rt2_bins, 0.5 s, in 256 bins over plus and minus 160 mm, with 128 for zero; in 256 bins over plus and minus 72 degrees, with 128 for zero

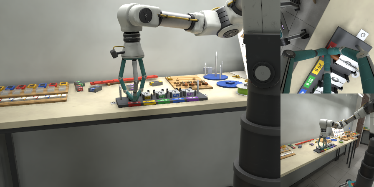R 498 -103 33, 0 0 -100, 76 -65 0, 0, tips 0 -5 198, 5 4 199, -5 3 199. Base. Camera -184 697 342, 61 -75 -27, -78 -63 -3

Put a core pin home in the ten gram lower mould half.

0 123 133 140 128 127 128 222 128 115 130 140 134 130 115 135 130 128 128 128
